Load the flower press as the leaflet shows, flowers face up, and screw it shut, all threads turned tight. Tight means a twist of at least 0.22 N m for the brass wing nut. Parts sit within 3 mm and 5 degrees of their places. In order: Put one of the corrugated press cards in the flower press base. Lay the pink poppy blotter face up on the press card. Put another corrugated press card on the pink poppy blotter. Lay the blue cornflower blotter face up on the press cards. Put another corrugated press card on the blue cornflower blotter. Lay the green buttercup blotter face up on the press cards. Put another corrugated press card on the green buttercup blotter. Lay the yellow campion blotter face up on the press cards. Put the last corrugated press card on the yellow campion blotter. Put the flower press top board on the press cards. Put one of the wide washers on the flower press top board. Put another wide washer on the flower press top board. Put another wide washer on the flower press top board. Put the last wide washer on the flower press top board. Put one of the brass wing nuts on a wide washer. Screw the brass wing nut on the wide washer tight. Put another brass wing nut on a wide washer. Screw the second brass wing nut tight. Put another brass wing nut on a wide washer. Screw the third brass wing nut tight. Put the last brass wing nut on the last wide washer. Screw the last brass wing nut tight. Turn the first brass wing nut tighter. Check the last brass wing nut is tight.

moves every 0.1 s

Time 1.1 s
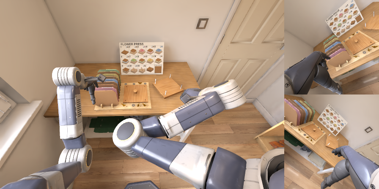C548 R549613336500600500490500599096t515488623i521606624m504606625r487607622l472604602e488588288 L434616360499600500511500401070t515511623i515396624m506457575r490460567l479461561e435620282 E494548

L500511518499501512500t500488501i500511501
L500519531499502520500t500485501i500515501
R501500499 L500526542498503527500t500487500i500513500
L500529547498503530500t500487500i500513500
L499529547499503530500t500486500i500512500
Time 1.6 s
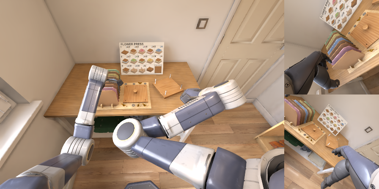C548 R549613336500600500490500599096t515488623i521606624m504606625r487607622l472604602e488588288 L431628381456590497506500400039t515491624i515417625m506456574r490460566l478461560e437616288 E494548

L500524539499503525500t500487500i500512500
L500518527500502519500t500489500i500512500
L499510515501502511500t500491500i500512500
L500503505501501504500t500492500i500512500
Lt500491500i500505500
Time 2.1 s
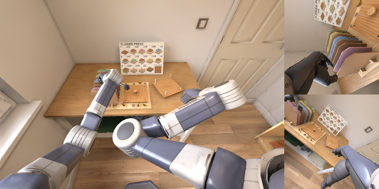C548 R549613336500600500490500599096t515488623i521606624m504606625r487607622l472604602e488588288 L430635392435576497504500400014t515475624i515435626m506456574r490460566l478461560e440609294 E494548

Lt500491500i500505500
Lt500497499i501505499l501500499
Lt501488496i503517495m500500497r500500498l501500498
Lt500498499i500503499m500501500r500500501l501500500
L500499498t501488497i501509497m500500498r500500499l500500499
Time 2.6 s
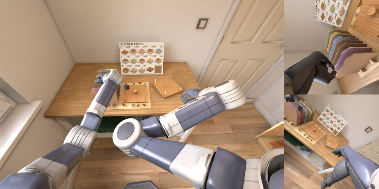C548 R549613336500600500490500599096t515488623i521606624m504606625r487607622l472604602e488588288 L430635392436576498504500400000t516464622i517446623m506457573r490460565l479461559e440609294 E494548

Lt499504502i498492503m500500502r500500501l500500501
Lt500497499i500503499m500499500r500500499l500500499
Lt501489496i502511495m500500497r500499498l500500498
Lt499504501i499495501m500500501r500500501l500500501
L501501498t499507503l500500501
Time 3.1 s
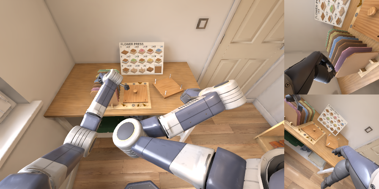C548 R549613336500600500490500599096t515488623i521606624m504606625r487607622l472604602e488588288 L430635392436577498504500400000t515462622i517446623m506456573r490460565l478461559e439609294 E494548

L500507498m500500502
L500513498t500503501m500500501
L500515498
L500513498
L500511499
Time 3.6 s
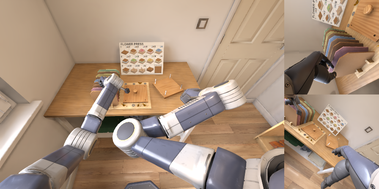C548 R549613336500600500490500599096t515488623i521606624m504606625r487607622l472604602e488588288 L430642391436577498504500400004t515467624i516439625m506456575r490460566l478461559e440611293 E494548

L500510499
hold
L501501499
hold
hold
Lt500496500i500504500
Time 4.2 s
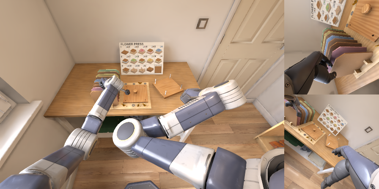C548 R549613336500600500490500599096t515488623i521606624m504606625r487607622l472604602e488588288 L430644392436576498504500400004t515467624i515439625m506456575r490460566l478461559e440611292 E494548

hold
Lt500496500i500504500
Lt500496500i501504500
Lt500496500i501504500
Lt500496500i501505500
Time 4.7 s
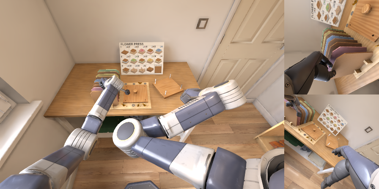C548 R549613336500600500490500599096t515488623i521606624m504606625r487607622l472604602e488588288 L430644392436576498504500400000t515461625i516445626m506456575r490460566l478461559e440611292 E494548

Lt500499499i500502499
Lt501494497i501507497m500500498r500500499l501500499
Lt502488495i502511495m500500497r500500497l501500497
Lt501486495i502513495m500500497
Lm500500497r500500497
Lm500500497r500500497l501500498
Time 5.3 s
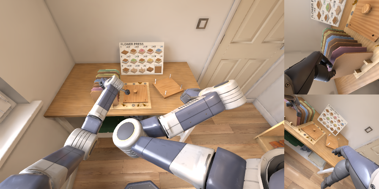C548 R549613336500600500490500599096t515488623i521606624m504606625r487607622l472604602e488588288 L430644392436577498504500400000t515460624i516446625m506456571r490460563l479461557e440611292 E494548

Lm500500497l501500498
Lm500500497r500500497l500500498
Lm500500497r500500497l500500498
L500496499
L500485499m500500497r500499497l500499498
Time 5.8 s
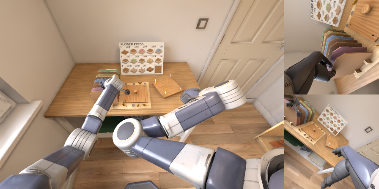C548 R549613336500600500490500599096t515488623i521606624m504606625r487607622l472604602e488588288 L430644391436576498504500400000t515460624i516446625m506456567r490460559l479461554e440611292 E494548

L500472499
L500461498
L500454498m500499498r500499499l500499499
L500447499
L500442499
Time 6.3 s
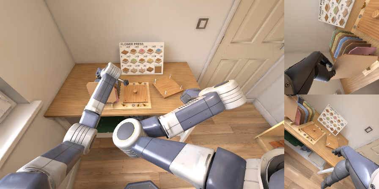C548 R549613336500600500490500599096t515488623i521606624m504606625r487607622l472604602e488588288 L430622391436577498503500400000t515460624i516446625m506455564r490459557l478459552e439606297 E494548

L501441499t502488496m500500499r499499499l500499499
L501442499
L500445499
L500452498
L500463498
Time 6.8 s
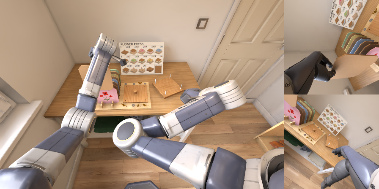C548 R549613336500600500490500599096t515488623i521606624m504606625r487607622l472604602e488588288 L430592391436577498503500400000t515460624i516446625m506455563r490458556l478458551e441593305 E494548

L501475499
L501488499
L500496499
hold
hold
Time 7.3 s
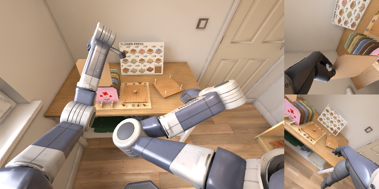C548 R549613336500600500490500599096t515488623i521606624m504606625r487607622l472604602e488588288 L430585392436577498504500400000t515460624i516446625m506455563r490458556l478458551e441589307 E494548

hold
B503497498
B508491495
L502500500 B513484492
B517479489
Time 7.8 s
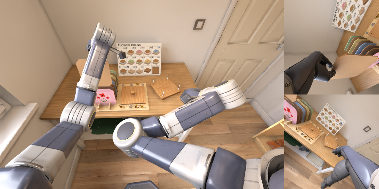C548 R549612336500600500490500599096t515488623i521606624m504606625r487607622l472604602e488588288 L431585392436577498504500400000t515460624i516446625m506455563r490458556l478458551e441589307 E494548

B521473486
B526468483
B530463480
B532459478
B535455476
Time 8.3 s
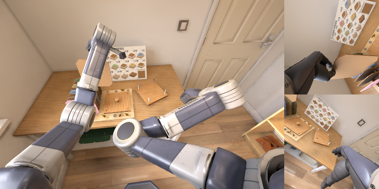C548 R549613336500600500490500599096t515488623i521606624m504606625r487607622l472604602e486588286 L431585392436577498504500400000t515460624i516446625m506455563r490458556l478458551e439589305 E494548

B538452475
B540450473
B541448472
B543446471
Lt503488496r500499500 B544445471
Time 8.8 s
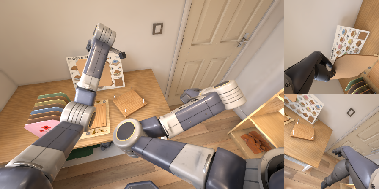C548 R549613336500600500490500599096t515488623i521606624m504606625r487607622l472604602e489588288 L430585392436577498504500400000t515460624i516446625m506455563r490458556l478458551e442589307 E494548

B543445471
B542446471
B541447472
B540450473
B538452475
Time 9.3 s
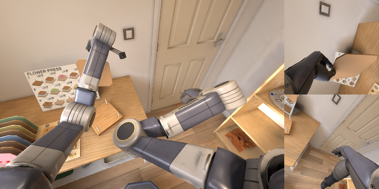C548 R549613335500600500490500599096t515488623i521606624m504606625r487607622l472604602e485588285 L430585391435576498504500400000t515460624i516446625m506455563r490457556l478458551e438589304 E494548

B536456477
B532460479
B529464480
B525468483
B521474486
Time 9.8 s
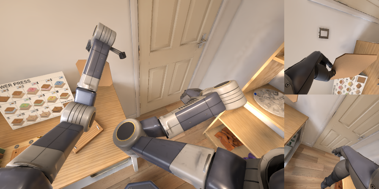C548 R549613335500600500490500599096t515488623i521606624m504606625r487607622l472604602e486588286 L430585391435576498504500400000t515460624i516446625m506455563r490457556l478458551e439589305 E494548

B516480489
B512485492
B507491495
hold
hold
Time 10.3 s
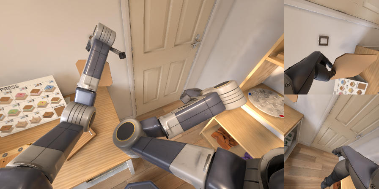C548 R549613335500600500490500599096t515488623i521606624m504606625r487607622l472604602e487588287 L430585391435576498504500400000t515460624i516446625m506455563r490457556l478458551e440589306 E494548

hold
R499502499 L499502499
R501510500e500510500 L501510500e501508500
R502519500e500518500 L502518500e500517500
R501523500e500522500 L502522499e500521500
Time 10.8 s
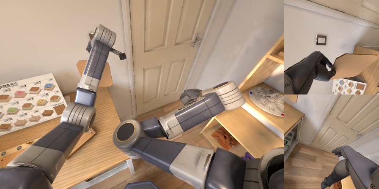C548 R549614336500600500490500599096t515488623i521606624m504606625r487607622l472604602e488587287 L430586392436576498503500400000t515460624i516446625m506455563r490457556l478458551e441588307 E494548

R500522499e500522500 L500521499e500520500
R500518498e500520501 L499518498e500519501
R500510498e500514503 L499510498e501512502
hold
hold
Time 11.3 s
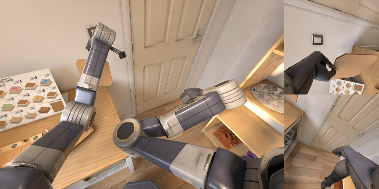C548 R549612335500600500490500599096t515488623i521606624m504606625r487607622l472604602e488588288 L430585392436576498504500400000t515460624i516446625m506455563r490457556l478458551e441589307 E494548

hold
hold
hold
E506500
E525501
E555502
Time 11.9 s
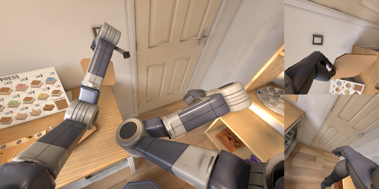C548 R555613332500600500496500600096t515488623i521606624m504606625r487607622l472604602e491588288 L440585395436576502498500400000t515460624i516446625m506455563r490457556l478458551e446589310 E497548

E589503
R500500499 E617504
E636505
E642505
E636505
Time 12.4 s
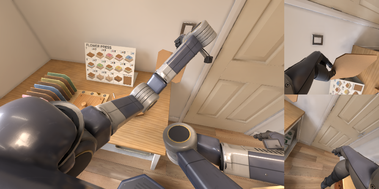C549 R603612274500600500558500581096t515488623i521606624m504606625r487607622l472604602e526587279 L552585395450577541436500423000t515460624i516446625m506455563r490457556l478458551e504588325 E535549

E619504
E590503
E555502
hold
hold
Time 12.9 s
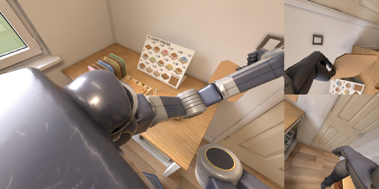C550 R611612230500600500585500553096t515488623i521606624m504606625r487607622l472604602e541587264 L609584361470576557412500453000t515460624i516446625m506455563r490457556l478458551e539588314 E558550

hold
hold
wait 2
L488509501499504506500
L476519503499509513500
L464528506498514519500
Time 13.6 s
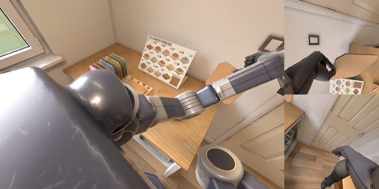C550 R611612229500600500585500552096t515488623i521606624m504606625r487607622l472604602e541587263 L605589361467574559409491460000t515460624i516446625m506455563r490457556l478458551e536592316 E558550

L456534508497517523500
L452539509497519526500
L450540509497519527500
L450540508497519528500
L450540507497519527500
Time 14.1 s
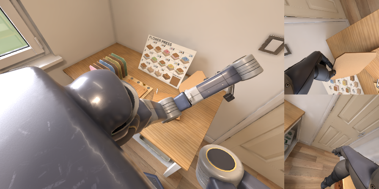C550 R611612229500600500585500552096t515488623i521606624m504606625r487607622l472604602e542587263 L579609367457558569416446493000t516460624i516446625m506455563r490457556l478458551e520608320 E558550

L452538507498518526500
L457534507498517524500
L467526505498513519500
L477517503498509513500
L488508501
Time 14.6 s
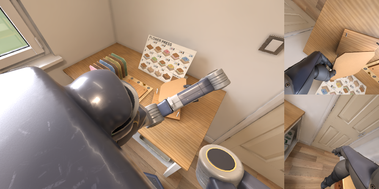C550 R611612229500600500585500552096t515488623i521606624m504606625r487607622l472604602e542587263 L559626371458544580445418516000t516460624i516446625m506455563r490457556l478458551e505618320 E558550

L496502500500501502500
hold
hold
hold
hold
L500499498
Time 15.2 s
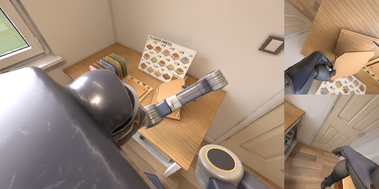C550 R611612229500600500585500552096t515488623i521606624m504606625r487607622l472604602e542587263 L558626371458543580446417517000t516460624i516446625m506455563r490457556l478458551e504618320 E558550

hold
hold
L500499499
Lt500488496
hold
L497506496500500499500
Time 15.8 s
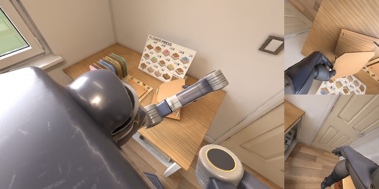C550 R611612229500600500585500552096t515488623i521606624m504606625r487607622l472604602e542587263 L558626371458543580446417517000t516460624i516446625m506455563r490457556l478458551e505618320 E558550

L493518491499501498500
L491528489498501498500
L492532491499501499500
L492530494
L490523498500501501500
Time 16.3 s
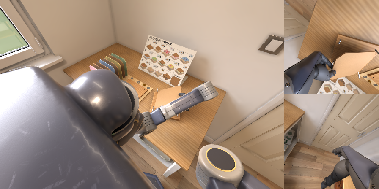C550 R611612229500600500585500552096t515488623i521606624m504606625r487607622l472604602e542587263 L554641367460545580445419519000t516460624i516446625m506455563r490457556l478458551e497625312 E558550

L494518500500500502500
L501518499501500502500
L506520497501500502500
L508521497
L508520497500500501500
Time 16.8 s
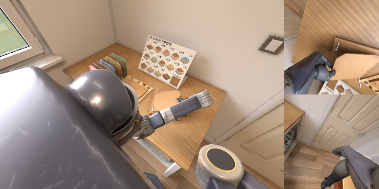C550 R611612229500600500585500552096t515488623i521606624m504606625r487607622l472604602e542587263 L555652367459543580448417518000t515460624i516446625m506455563r490457556l478458551e495626310 E558550

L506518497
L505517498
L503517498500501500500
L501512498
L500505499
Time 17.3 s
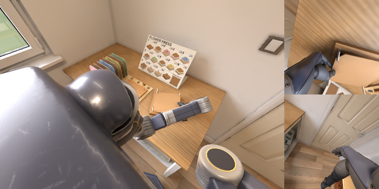C550 R611612229500600500585500552096t515488623i521606624m504606625r487607622l472604602e542587263 L558662366459543580449416518000t514460624i516446625m506455563r490457556l478458551e496626309 E558550

L500500499500500500500
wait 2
Lt501494498i501507497
Lt499500500i500501500
Lt500502500i500499500
Lt500503500i500498500
Lt501504500i500497499
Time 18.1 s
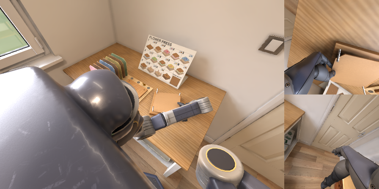C550 R611612229500600500585500552096t515488623i521606624m504606625r487607622l472604602e542587263 L558662366459543580449416518000t513462624i516444626m506455563r490457556l478458551e496626309 E558550

Lt501505500i499495500m500500502r500501502l500501501
Lm500500504r500503503l501503503
Lm500501504r500502506l500501504
L503499498m500501507r500501504l500501503
L510499497m500500504r500500503l500499504
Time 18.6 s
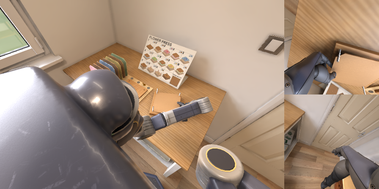C550 R611612229500600500585500552096t515488623i521606624m504606625r487607622l472604602e542587263 L558662366459543580449416518004t514466624i515439626m507456568r490460561l478460555e497626309 E558550

L514499496m500499504r500500502l501501504
L513500495m500500502r500500502l501501504
L509499496m500500502r500500502
L503499498m500500502r500500502
L500499499r500500502
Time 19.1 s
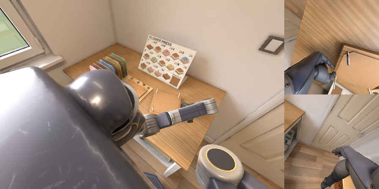C550 R611612229500600500585500552096t515488623i521606624m504606625r487607622l472604602e542587263 L564662364458543580449416518004t514466624i515439626m507456573r490460564l479461559e501624311 E558550

Lr500500502
Lm499501501
L501492499
L503480498
L505465498
L505452498501499499500
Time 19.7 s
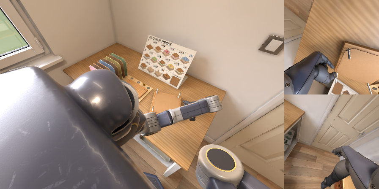C550 R611612229500600500585500552096t515488623i521606624m504606625r487607622l472604602e542587263 L565653364459543580449416518004t514466624i515439626m506457574r490460566l479461559e503623312 E558550

L493449502502495495500
L473456510503489490500
L456465517504485488500
L448471519504485488500
L446476519504487489500
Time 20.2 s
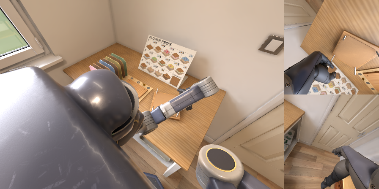C550 R611612229500600500585500552096t515488623i521606624m504606625r487607622l472604602e542587263 L550631370452547574432426503004t514466624i515439626m506457574r490460566l479461559e497624313 E558550

L445480520504488490500
L445482520503489491500
L445483520503490491500
L444485520503490492500
L444487520503490492500
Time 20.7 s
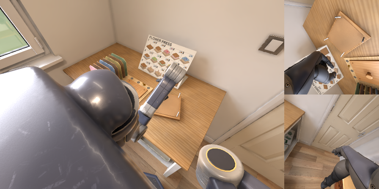C550 R611612229500600500585500552096t515488623i521606624m504606625r487607622l472604602e542587263 L519622382447553566421441484004t514466624i515439626m506457574r490460566l479461559e486629309 E558550

L444488521503490492500
L443489520503490492500
L443490520503491492500
L443491520503491492500e487498507
L443491520503491492500
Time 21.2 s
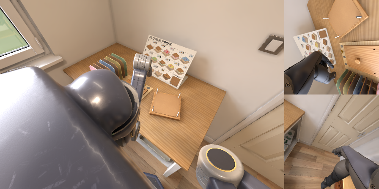C550 R611612229500600500585500552096t515488623i521606624m504606625r487607622l472604602e542587263 L487616394444558559417455466004t514466624i515439626m506457574r490460566l479461559e479629310 E558550

L442493520503491492500
L443494521503490492500
L443495520503490492500
L442496520504490492500
L442498520504490491500
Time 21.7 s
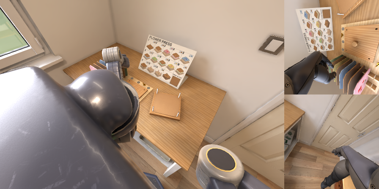C550 R611612229500600500585500552096t515488623i521606624m504606625r487607622l472604602e542587263 L455614406444564552419471449004t514466624i515439626m506457574r490460566l479461559e473625317 E558550

L443501520504489490500
L443503520504488489500
L445506519504487489500
L449509517504487488500
L459511513504488489500
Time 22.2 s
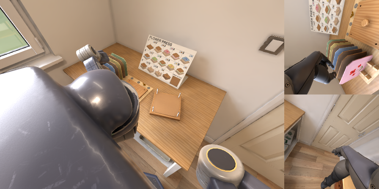C550 R612612229500600500585500552096t515488623i521606624m504606625r487607622l472604602e543587263 L425618417448573544429491430004t514466624i515439626m506457574r490460566l479461559e465619327 E558550

L471511509503490492500
L484508505502493495500
L494503501
L499499499501499500500
hold
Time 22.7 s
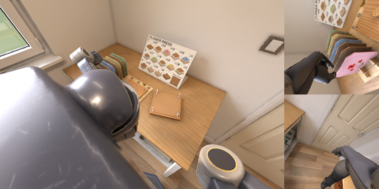C550 R612612229500600500585500552096t515488623i521606624m504606625r487607622l472604602e543587263 L416621420450576540437500422004t514466624i515439626m506457574r490460566l479461559e463617328 E558550

hold
hold
L500507499
L500514499500500499500
L500515499
